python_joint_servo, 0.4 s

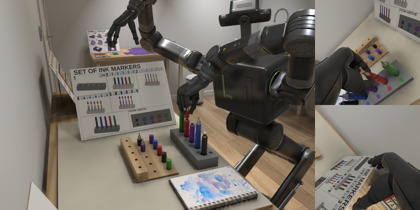R joints 141 62 -74 97 -87 107 -145, 449 -339 372, 0 0 -100, 100 0 0, 96, tips 15 -12 123, 21 106 124, 4 106 125, -13 107 122, -28 104 102. L joints 148 23 -108 130 85 -59 87, 386 -8 154, 0 0 -100, -91 41 -1, 4, tips 15 -33 124, 16 -60 125, 7 -45 63, -10 -43 56, -22 -42 51. Torso joints 150. Base. Camera 1026 709 536, -54 -77 -35, -81 58 -2
right.servo_j([2.466, 1.083, -1.292, 1.690, -1.518, 1.872, -2.524])
right.gripper.move(0.096)
right.move_thumb(0.015, -0.012, 0.123)
right.move_index(0.021, 0.106, 0.124)
right.move_middle(0.004, 0.106, 0.125)
right.move_ring(-0.013, 0.107, 0.122)
right.move_little(-0.028, 0.104, 0.102)
left.servo_j([2.592, 0.407, -1.888, 2.267, 1.482, -1.028, 1.519])
left.gripper.move(0.004)
left.move_thumb(0.015, -0.033, 0.124)
left.move_index(0.016, -0.060, 0.125)
left.move_middle(0.007, -0.045, 0.063)
left.move_ring(-0.010, -0.043, 0.056)
left.move_little(-0.022, -0.042, 0.051)
torso.move(0.150)
base.move(0.000, 0.000, 0.000)

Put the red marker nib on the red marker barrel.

left.servo_j([2.575, 0.401, -1.902, 2.279, 1.446, -1.023, 1.546])
left.gripper.move(0.000)
left.move_thumb(0.016, -0.048, 0.119)
left.move_index(0.018, -0.046, 0.119)
left.move_middle(0.007, -0.044, 0.064)
left.move_ring(-0.010, -0.042, 0.056)
left.move_little(-0.021, -0.042, 0.051)
